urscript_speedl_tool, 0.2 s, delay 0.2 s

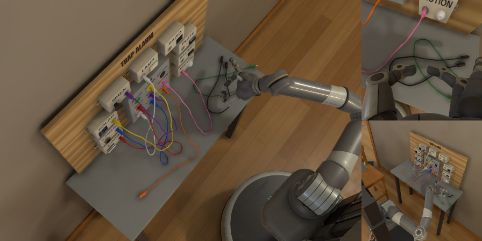R 221 1421 736, -62 73 29, 38 -5 93, 23, tips 0 -24 158, 30 125 157, 0 22 160, -30 122 159. Base. Camera 1490, 2 92 38, 100 -3 0

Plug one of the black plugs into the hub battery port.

speedl(in_tool([0.055, 0.125, 0.066, -0.99, 0.12, 0.77]), a=5)
rq_move(217)
set_thumb([0.000, 0.000, 0.000])
set_index([0.000, 0.000, 0.000])
set_middle([0.000, 0.000, 0.000])
set_ring([0.000, 0.000, 0.000])
set_base([0.000, 0.000, 0.00])
